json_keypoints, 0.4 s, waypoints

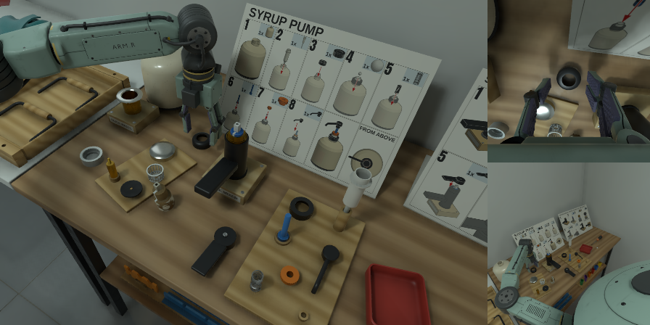R 820 5 42, 0 0 -100, 26 -97 0, 62. Camera 384 -428 589, 56 39 -73, 62 -78 5
{"arm": {"points": [820.0, 5.4, 161.7, 808.7, 45.0, 41.6, 830.3, -34.5, 41.7]}}

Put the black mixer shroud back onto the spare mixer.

{"arm": {"points": [819.7, 4.7, 140.9, 808.4, 44.3, 20.9, 830.0, -35.3, 20.9]}}
